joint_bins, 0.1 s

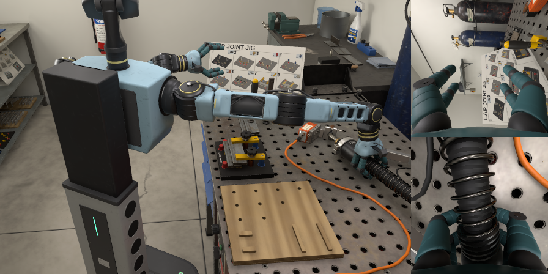R joints 103 81 -126 46 -85 69 20, 346 -765 17, -5 -23 -97, -59 79 -16, 8, tips 18 -15 128, 19 9 126, -19 13 127, -19 -10 126. L joints 56 14 -66 123 -2 -58 57, 460 -160 293, 71 -70 -2, -4 -1 -100, 79, tips 19 48 131, 19 -48 131, -19 -47 131, -19 47 131. Torso joints 671. Base. Camera -774 -692 777, 77 37 -53, 43 -90 -1

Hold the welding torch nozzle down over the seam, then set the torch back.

125 126 128 124 132 127 126 164 129 114 128 128 144 128 128 142 128 128 113 128 128 127 128 126 128 128 128 181 128 128 128 128 128 128 128 128 128 128 128 128 128 128 128 128
